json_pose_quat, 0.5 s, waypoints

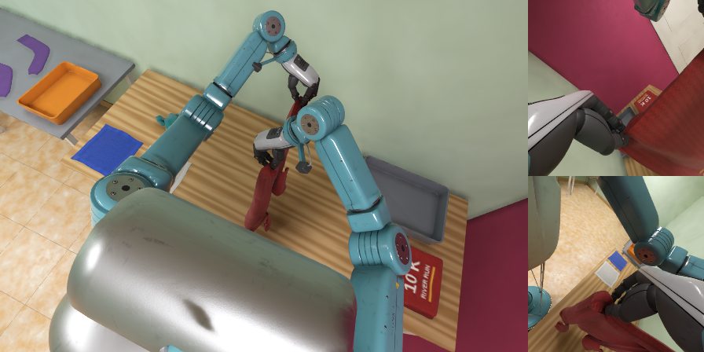R 334 164 702, 5 -16 -99, -30 94 -17, 0, tips 16 42 124, 21 59 124, 2 52 126. L 558 239 702, 5 -17 -98, -31 94 -18, 0, tips 16 -31 124, 21 -47 125, 4 -45 125. Base. Camera 48 -9 1296, 37 24 -90, 68 -73 8
{"right": {"position": [0.334, 0.164, 0.702], "rotation": [0.012, -0.155, 0.984, -0.084], "gripper": 0.000, "thumb": [0.016, 0.042, 0.124], "index": [0.021, 0.059, 0.124], "middle": [0.002, 0.052, 0.126]}, "left": {"position": [0.558, 0.239, 0.702], "rotation": [0.013, -0.156, 0.984, -0.090], "gripper": 0.000, "thumb": [0.016, -0.031, 0.124], "index": [0.021, -0.047, 0.125], "middle": [0.004, -0.045, 0.125]}, "base": [0.000, 0.000, 0.000]}

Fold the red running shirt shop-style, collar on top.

{"right": {"position": [0.334, 0.164, 0.703], "thumb": [0.019, 0.069, 0.111], "index": [0.020, 0.046, 0.119], "middle": [0.005, 0.041, 0.120]}, "left": {"position": [0.558, 0.239, 0.703], "thumb": [0.019, -0.061, 0.112], "index": [0.018, -0.029, 0.115], "middle": [0.005, -0.037, 0.119]}}
